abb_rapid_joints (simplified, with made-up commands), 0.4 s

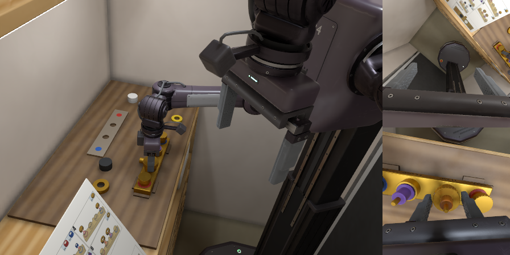R joints -8 -3 15 99 -69 -90 -112, 368 -230 69, 0 0 -100, 25 97 0, 56. L joints 166 47 -132 126 -83 48 164, 354 230 532, 0 0 -100, 19 -98 0, 110. Torso joints 936. Base. Camera 564 512 809, -31 -73 -61, -94 31 11
T_ROB_R: MoveAbsJ [-8.3,-2.5,14.9,98.9,-68.7,-90.2,-112.1], v10, fine, tool0;
T_ROB_R: g_MoveTo 56.1;
T_ROB_L: MoveAbsJ [166.0,47.5,-132.1,125.8,-82.7,48.2,164.0], v10, fine, tool0;
T_ROB_L: g_MoveTo 110.0;
Set_torso [935.8];
Set_base [0.0,0.0,0.0];

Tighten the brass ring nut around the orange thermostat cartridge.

T_ROB_R: MoveAbsJ [-7.3,-2.5,15.4,97.9,-73.5,-90.6,-148.1], v10, fine, tool0;
T_ROB_R: g_MoveTo 38.2;
